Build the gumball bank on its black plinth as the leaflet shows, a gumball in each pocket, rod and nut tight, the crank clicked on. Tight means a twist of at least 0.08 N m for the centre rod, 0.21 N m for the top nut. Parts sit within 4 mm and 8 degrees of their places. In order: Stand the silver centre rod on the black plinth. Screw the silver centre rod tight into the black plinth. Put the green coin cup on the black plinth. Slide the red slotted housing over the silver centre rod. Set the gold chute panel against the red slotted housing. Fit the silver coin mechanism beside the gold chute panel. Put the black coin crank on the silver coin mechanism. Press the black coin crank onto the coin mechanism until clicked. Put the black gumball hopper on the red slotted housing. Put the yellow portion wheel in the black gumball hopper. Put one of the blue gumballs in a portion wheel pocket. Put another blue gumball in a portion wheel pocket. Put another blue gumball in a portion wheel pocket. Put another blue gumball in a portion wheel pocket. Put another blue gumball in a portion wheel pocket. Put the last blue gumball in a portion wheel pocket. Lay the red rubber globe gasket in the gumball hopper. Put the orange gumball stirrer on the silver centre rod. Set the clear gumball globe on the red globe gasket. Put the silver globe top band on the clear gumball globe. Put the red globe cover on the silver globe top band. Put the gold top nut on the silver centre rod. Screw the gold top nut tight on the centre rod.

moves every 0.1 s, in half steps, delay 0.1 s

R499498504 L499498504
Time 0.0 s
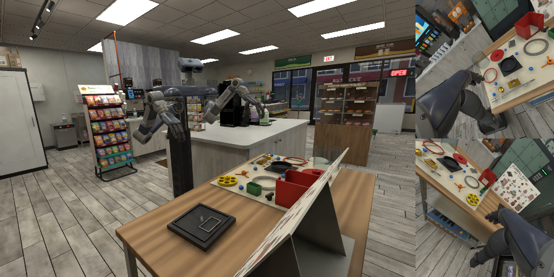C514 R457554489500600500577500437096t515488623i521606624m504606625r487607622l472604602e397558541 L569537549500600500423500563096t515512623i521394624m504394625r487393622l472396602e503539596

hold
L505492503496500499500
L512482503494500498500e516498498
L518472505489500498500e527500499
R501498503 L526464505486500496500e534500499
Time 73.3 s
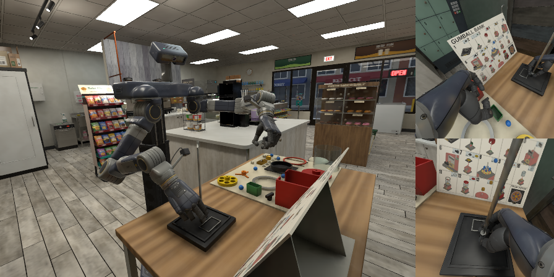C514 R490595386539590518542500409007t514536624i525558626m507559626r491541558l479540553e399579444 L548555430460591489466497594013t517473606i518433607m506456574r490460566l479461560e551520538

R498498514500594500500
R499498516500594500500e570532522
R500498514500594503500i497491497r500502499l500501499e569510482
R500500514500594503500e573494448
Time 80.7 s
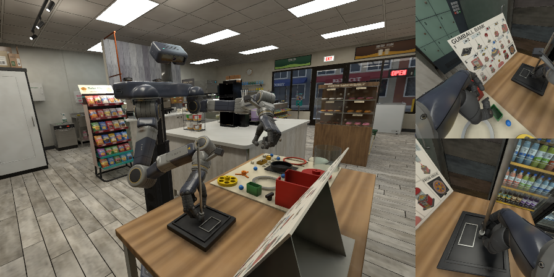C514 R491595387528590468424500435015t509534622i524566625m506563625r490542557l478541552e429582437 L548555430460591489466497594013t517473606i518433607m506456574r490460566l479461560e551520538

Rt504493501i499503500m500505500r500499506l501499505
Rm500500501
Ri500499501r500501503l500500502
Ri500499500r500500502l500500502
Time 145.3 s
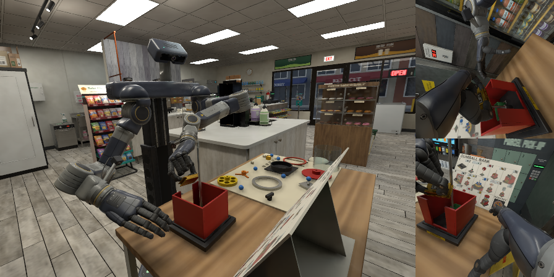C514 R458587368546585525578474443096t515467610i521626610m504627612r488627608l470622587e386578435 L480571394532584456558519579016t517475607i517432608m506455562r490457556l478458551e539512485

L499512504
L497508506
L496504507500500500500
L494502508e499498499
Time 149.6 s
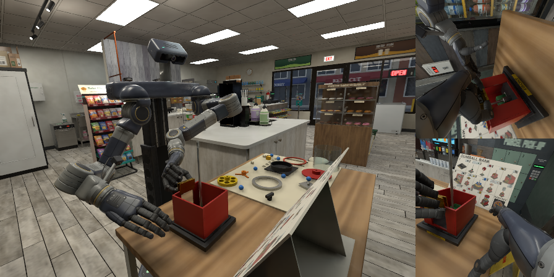C514 R458587368546585525578474443096t515467610i521626610m504627612r488627608l470622587e386578435 L478580396564557448563500577017t518475607i517433608m506455562r490457556l478458551e525517476

L500550503e490530496
L499550504e487530496
L499546504e489530497
L499536504
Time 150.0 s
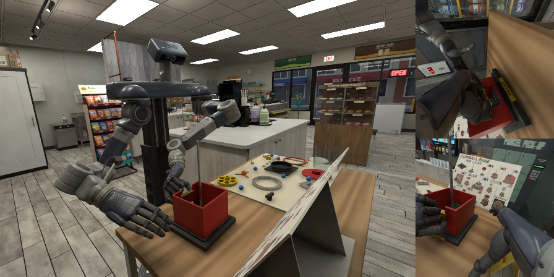C514 R458587368546585525578474443096t515467610i521626610m504627612r488627608l470622587e386578435 L478592396564557448563500577016t517475607i517433608m506455562r490457556l478458551e523524475

L500526503
L500512503t500495497i501507496
Lt500498498i501505498
Lt500497498
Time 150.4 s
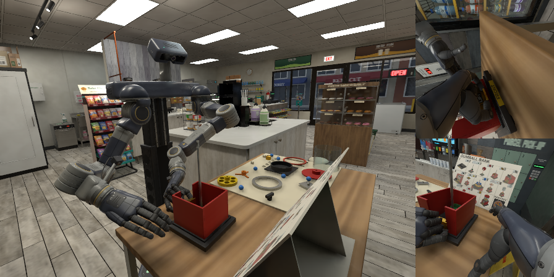C514 R458587368546585525578474443096t515467610i521626610m504627612r488627608l470622587e386578435 L478597396564557448563500577017t517475607i517433608m506455562r490457556l478458551e523527475

Lt500496498i501507497
L500498503t500497499i501505498
Lt500499499i500502499
Lt500501500i500499500
Lt500503500i500498500
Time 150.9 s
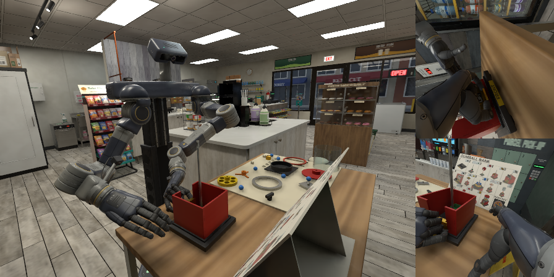C514 R458587368546585525578474443096t515467610i521626610m504627612r488627608l470622587e386578435 L478597396564557448563500577017t517475607i517432608m506455562r490457556l478458551e523527475

Lt500504501i500497500
Lt499505500i499496500
Lt499504500i499494500m500501505r500502504l501502502
Lm500501506r500501503l500501503
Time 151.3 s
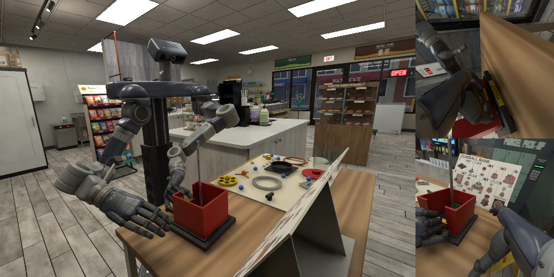C514 R457587368546585525578474443096t515467610i521626610m504627612r488627608l470622587e386578435 L478597396563557448563500577025t517481607i516427608m506456564r490457557l478459552e523527475

Lm500500507r500502507l500502506
Lm500500506r500500504
L499498504i500500499m500500505r500500504l500500502
L490490513r500500502l501500502
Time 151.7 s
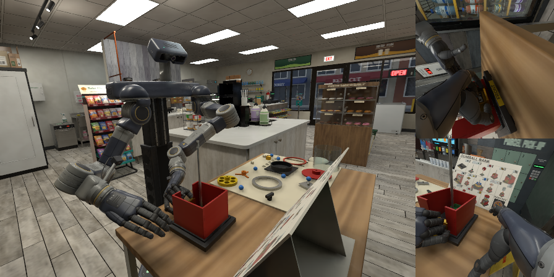C514 R458587368546585525578474443096t515467610i521626610m504627612r488627608l470622587e386578435 L478597396564557448563500577027t516482607i516425608m506456572r490459563l478461557e523527475

L480480519m500500502r500500502
L474476522
L476476521r500501501l500500501e487486493
L486484514499500499500r500501501
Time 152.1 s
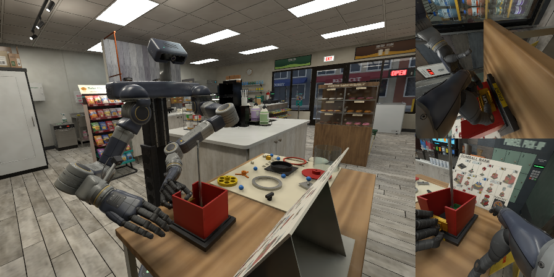C514 R458587368546585525578474443096t515467610i521626610m504627612r488627608l470622587e386578435 L473592400563557448563500577027t516482607i516425607m506456574r490459565l479461559e521525475

hold
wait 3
Li500500501
Lt500502504i499497506
Lt502509512i498488514
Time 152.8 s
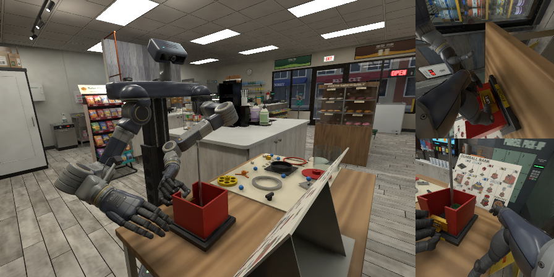C514 R458587368546585525578474443096t515467610i521626610m504627612r488627608l470622587e386578435 L473592400564557448563500577027t516482607i516424608m506456574r490460566l478461559e521524474

Lt502519516i499477515
Lt497525511i500476508
Lt498520504i501485502
Lt499510500i501494500
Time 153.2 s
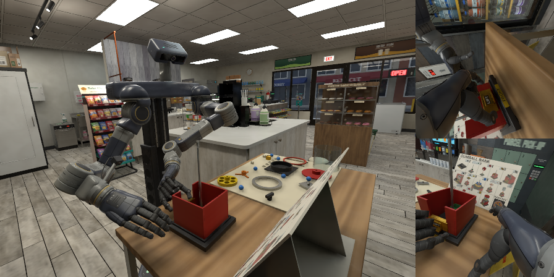C514 R458587368546585525578474443096t515467610i521626610m504627612r488627608l470622587e386578435 L473592400564557448563500577064t516505624i515398624m506456574r490460566l478461559e521524474

Lt500504499
hold
L501498507t499497501i500503501
L505488526503496503500t499491501i499510501
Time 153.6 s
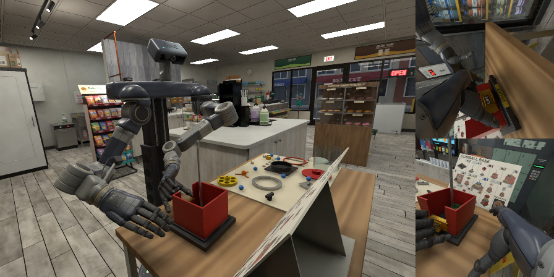C514 R458587368546585525578474443096t515467610i521626610m504627612r488627608l470622587e386578435 L473592401564557448563500577071t516512623i515396624m506456574r490460566l478461559e521524474

L512476547508490506500i500505501
L521464568513484510500i500504500e529474513
L531458581515478510500t500499500e539466518
L542456581518474513500t500493501i500509501m500500499r500500499l500500499e546472525
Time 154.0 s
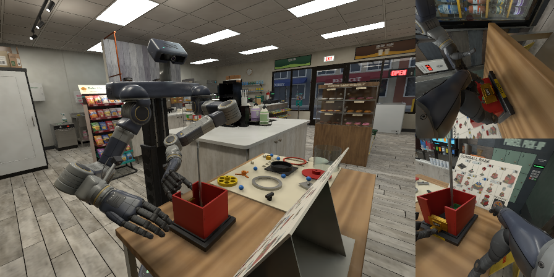C514 R458587368546585525578474443096t515467610i521626610m504627612r488627608l470622587e386578435 L476586412564564458556498583058t515503624i515404626m506456574r490460566l478461559e528519478

Re503496500 L553460574518472516500t500496500i500502500m500501500r500500501l501500500e552476533
L561468560517472517500t500490501i500508501m500500498r500500499l501500499e555476539
L569474548515470519500t500502499i500497499m500500501r500500501l500500501
L573478535514470520500
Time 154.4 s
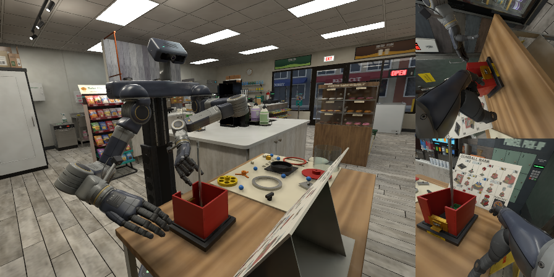C514 R458587368546585525578474443096t515467610i521626610m504627612r488627608l470622587e386578436 L488579428562576479539493592047t515495625i515411626m506456573r490460565l479461559e541514487

L579482524512472521500
L585486516508472523500t500502500e554496565
L590492510505472523500e548498567
L596496507505472523500
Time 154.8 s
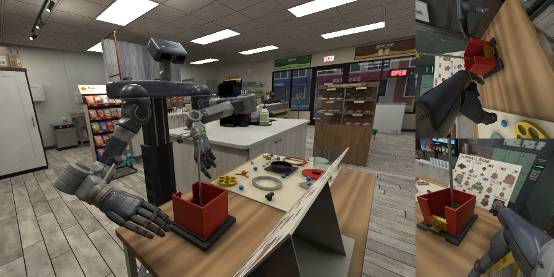C514 R458587368546585525578474443096t515467610i521626610m504627612r488627608l470622587e386579435 L506576433550586498520491598054t515500624i515406625m506456575r490460566l478461560e553514502

L603496506502472523500
L607500507498474521500
L609506509497476520500e534518578
L607510510497478517500e526512573
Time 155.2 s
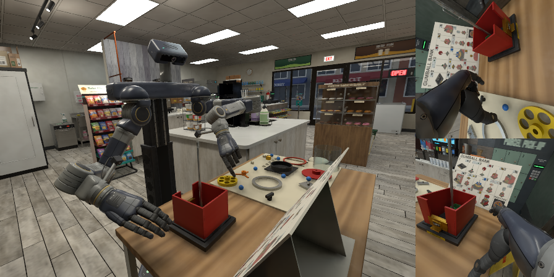C514 R458587368546585525578474443096t515467610i521626610m504627612r488627608l470622587e386578435 L528576434534594508501491600055t515500624i515406625m506456575r490460566l478461560e562518519

L607510510496482515500e519516568
L607512510495484515500e514520564
L607514510496484513500
L607516510494486511500
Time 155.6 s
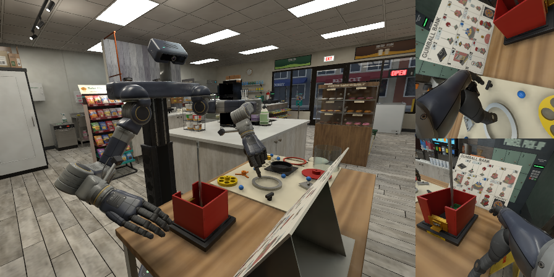C514 R458587368546585525578474443096t515467610i521626610m504627612r488627608l470622587e386579435 L552579436521597509488493599055t515500624i515406625m506456575r490460566l478461560e565522533

L606516512494486511500
L606518512493486510500e500524525
L604516510493488510500e498520516
L604518510494488508500e497522506
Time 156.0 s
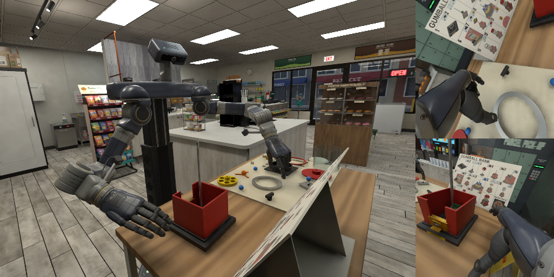C514 R458587368546585525578474443096t515467610i521626610m504627612r488627608l470622587e386578435 L575583438512599507478496597055t515500624i515406625m506456575r490460566l478461560e565527539

L606518512494486508500e497524494
L604516510493486510500e496526484
L599516510493488510500e493526479
L583514508493490507500e493518473
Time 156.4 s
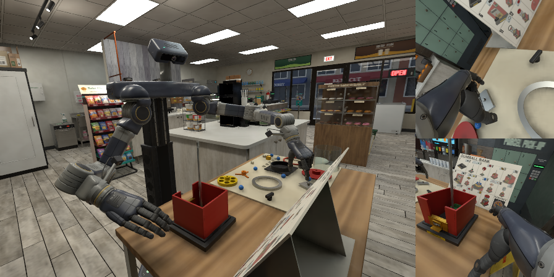C514 R458587368546585525578474443096t515467610i521626610m504627612r488627608l470622587e386578435 L599588440503600503469498595055t515500624i515406625m506456575r490460566l478461560e564532537

L562510507494492503500
L532504505497496500500
hold
hold
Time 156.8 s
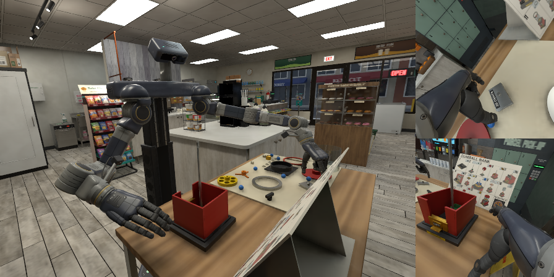C514 R458587368546585525578474443096t515467610i521626610m504627612r488627608l470622587e386578436 L610590441500600500464500593055t515500624i515406625m506456575r490460566l478461560e564534534

L499498504500500500500
hold
hold
L499520499
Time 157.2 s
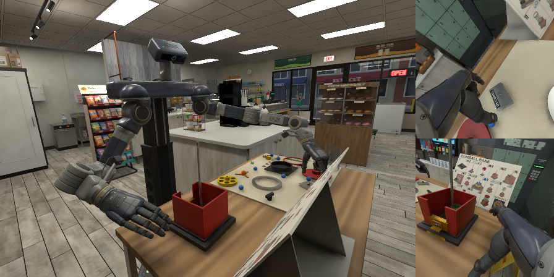C514 R458587368546585525578474443096t515467610i521626610m504627612r488627608l470622587e386578436 L610590441500600500465500593055t515500624i515406625m506456575r490460566l478461560e564534534

L499542499
L497550500
L499542501
L500524503
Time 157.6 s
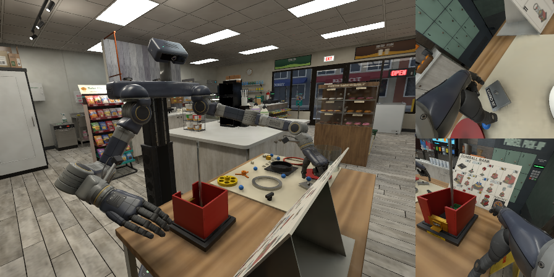C514 R458587368546585525578474443096t515467610i521626610m504627612r488627608l470622587e386578436 L610598441500600500465500594055t515500624i515406625m506456575r490460566l478461560e562539532

hold
hold
hold
Lt500495500i500506500
L499500501
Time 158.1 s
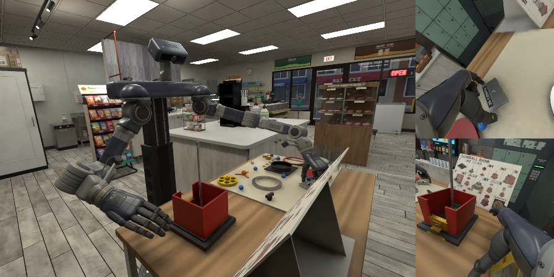C514 R458587368546585525578474443096t515467610i521626610m504627612r488627608l470622587e386578436 L610600441500600500465500594054t515500624i515406625m506456575r490460566l478461560e562540532

Lt500495500i500506500
Lt500495500i500506500
Lt500495500i500506500
Lt500495500i500506500
Lt500493500i500508500m500500499
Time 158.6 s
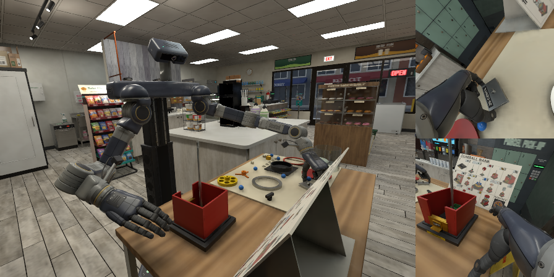C514 R458587368546585525578474443096t515467610i521626610m504627612r488627608l470622587e386578436 L610600441500600500465500594044t515494624i515414625m506456575r490460566l478461560e562540531

Lt501479498i502522498m500500497r500500497l501500498
Lt502465495i503535494
Lt503462493i504538492m500500497r500500497l501500497
Lt503461492i504539491m500500497r500500497
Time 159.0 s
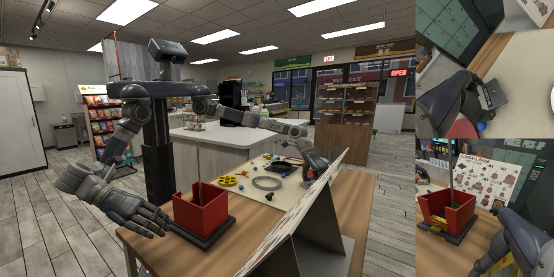C514 R458587368546585525578474443096t515467610i521626610m504627612r488627608l470622587e386578436 L610600441500600500465500594040t515491624i515416625m506456571r490460563l479461557e562540531

Li504539490m500500497r500500497l501500498
Lm500500497r500500497l500500498
Lm500500497r500500497l500500498
hold
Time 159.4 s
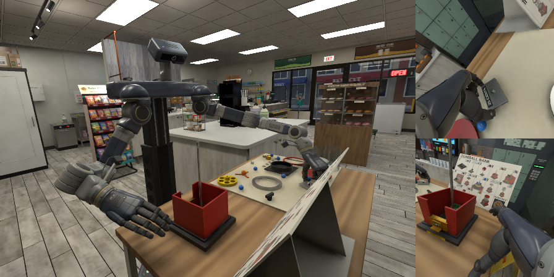C514 R458587368546585525578474443096t515467610i521626610m504627612r488627608l470622587e386578436 L610600441500600500465500594040t514491624i513416625m506456567r490460560l479461555e562540531

L500486503m500500497r500499497l500499498
L499464504
L491446503499500499500e511470512
L482442501500502497500m500499498r499499499l500499498
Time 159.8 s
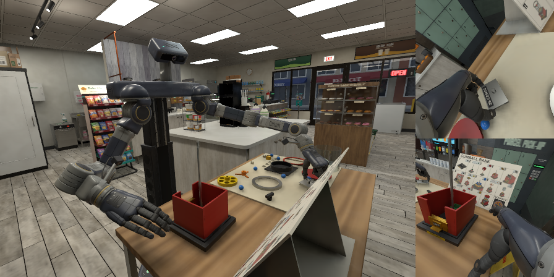C514 R458587368546585525578474443096t515467610i521626610m504627612r488627608l470622587e386578436 L609594441500600500465500594040t515491625i513416625m506456565r490459557l479460553e563536533

L460444499500506494500
L431450500500510489500
L409456501500514486500t502461491r500499499
L401456501500514486500e507466530
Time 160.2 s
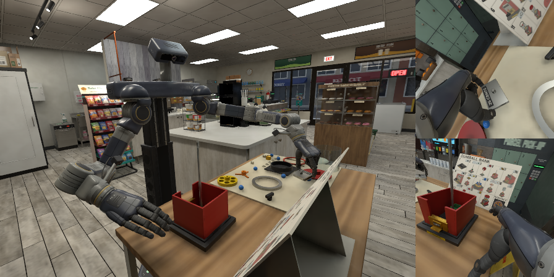C514 R458587368546585525578474443096t515467610i521626610m504627612r488627608l470622587e386578436 L596583440509600500472503596041t515491625i513416625m506455563r490458556l478459551e565531541

L398456498500514486500e505464517
L398458498502516484500e504464510
L398460498502516484500e503470500
L397460497499516484500e502474493
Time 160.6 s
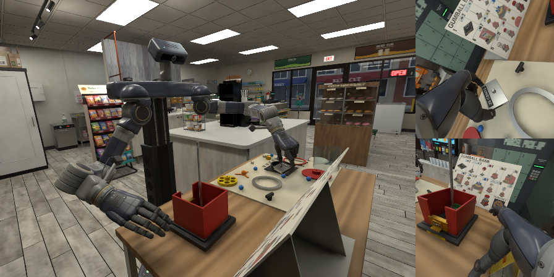C514 R458587368546585525578474443096t515467610i521626610m504627612r488627608l470622587e386578435 L574574440521598499483505598040t515491624i513416625m506455563r490458556l478459551e566523545

L395462493499516484500t501461491r500499500l500499500e502470482
L396466490497516483500e501472469
L396468487497516483500
L396472484496518482500
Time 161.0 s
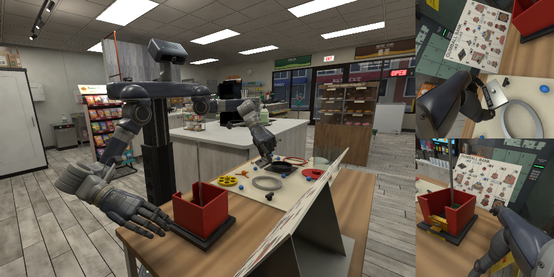C514 R458587368546585525578474443096t515467610i521626610m504627612r488627608l470622587e386578435 L552567437533594494496508600040t514491624i513416625m506455563r490457556l478458551e566517538

L396476478496520482500
L397480474495520480500e487482426
L397484471495520480500e479484415
L399486467492520480500e470486412
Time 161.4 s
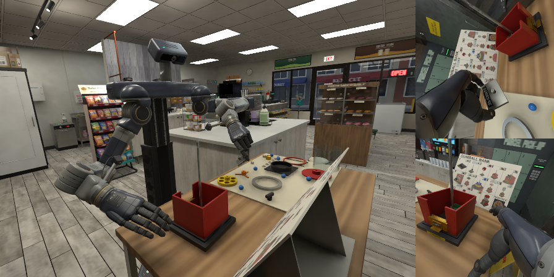C514 R458587368546585525578474443096t515467610i521626610m504627612r488627608l470622587e386578436 L530562430546587484513511599040t514491624i513416625m506455563r490457556l478458551e563514522

L402486462490520479500
L405484456490522479500
L409484449489522480500t501462491e451492414
L415488446489522480500e450496423
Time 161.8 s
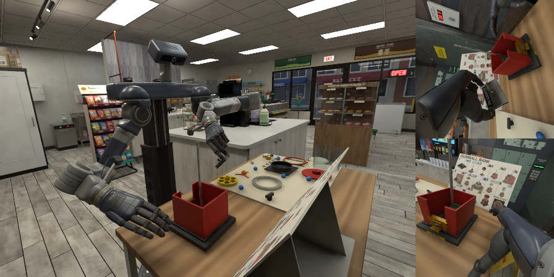C514 R457587368546585525578474443096t515467610i521626610m504627612r488627608l470622587e386579435 L509559419556578470531515594041t514491624i513416625m506455563r490457556l478458551e554512502

L420486441486522480500e446498430
L423486435485524479500e444500437
L428486434485524481500e443502444
L430490434483522483500e448506452
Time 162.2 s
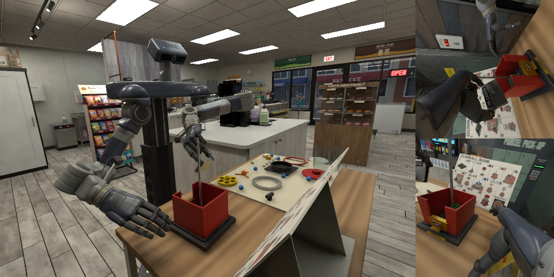C514 R458587368546585525578474443096t515467610i521626610m504627612r488627608l470622587e386578435 L492556403560564453549517586041t512491624i513416625m506455563r490457556l478458551e541511488

L446506450486518486500e455516462
L468530473492510491500e472524477
L489534491496506499500
L499516499
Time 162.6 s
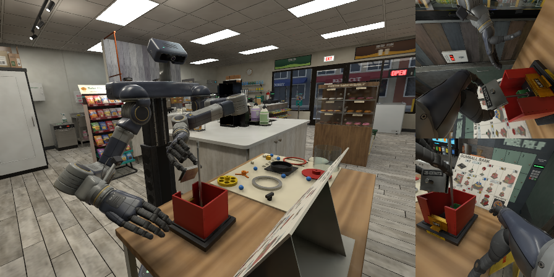C514 R457587368546585525578474443096t515467610i521626610m504627612r488627608l470622587e386578435 L483560394560556443558519580041t512491624i513416625m506455563r490457556l478458551e535515482

hold
hold
L499498504
L501498504501500501500
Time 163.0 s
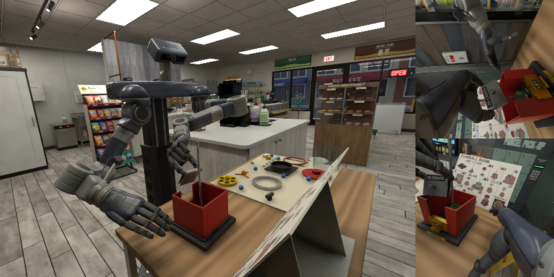C514 R458587368546585525578474443096t515467610i521626610m504627612r488627608l470622587e386578435 L483561394559557443558519579041t512491624i513416625m506455563r490457556l478458551e535516482

L506498500503500506500
L507502499503500509500
L504508501
L501512504
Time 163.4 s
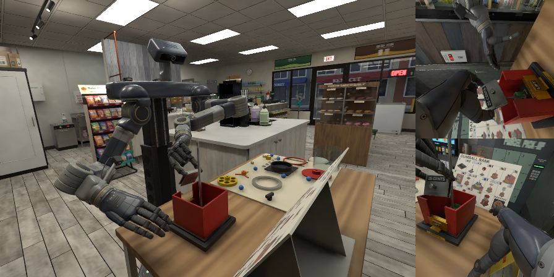C514 R458587368546585525578474443096t515467610i521626610m504627612r488627608l470622587e386578435 L484562394557560444557520580041t512491624i513416625m506455563r490457556l478458551e536517483

L499512504
L499508504
L497504506
L496502507
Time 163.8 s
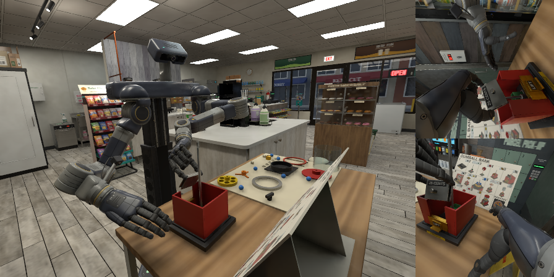C514 R457587368546585525578474443096t515467610i521626610m504627612r488627608l470622587e386578435 L484564394557560444557520580041t512491624i513416625m506455563r490457556l478458551e536518483

L494502508
L493500507497498494500
L491500508492496489500
L490502510489496486500
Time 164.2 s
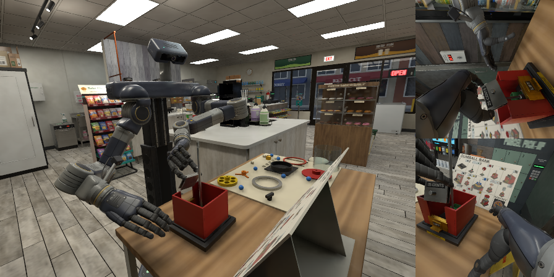C514 R458587368546585525578474443096t515467610i521626610m504627612r488627608l470622587e386578435 L483565395560556443557520580041t512491624i513416625m506455563r490457556l478458551e534520481

L490502510488496484500e478504485
L496500510490496487500e479500487
L500500508496498493500t505461492
L504498507
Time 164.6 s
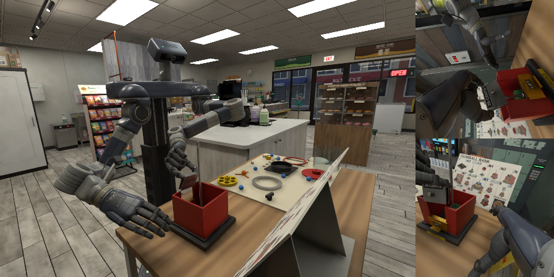C514 R457587368546585525578474443096t515467610i521626610m504627612r488627608l470622587e386578435 L482565396566546441557520580040t511491624i513416625m506455563r490457556l478458551e531520479

L507498507
L506500506503500497500
L501502501510500493500
L497504497514500489500
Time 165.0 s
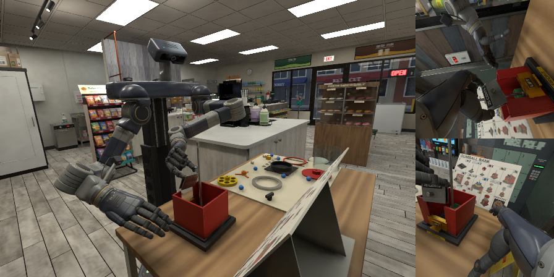C514 R457587368546585525578474443096t515467610i521626610m504627612r488627608l470622587e386578435 L482565396567546442558516580040t513491624i513416625m506455563r490457556l478458551e531519479

L496504496516500488500
L497504500513504490500
L499502504506512494500
L498500507503518497500
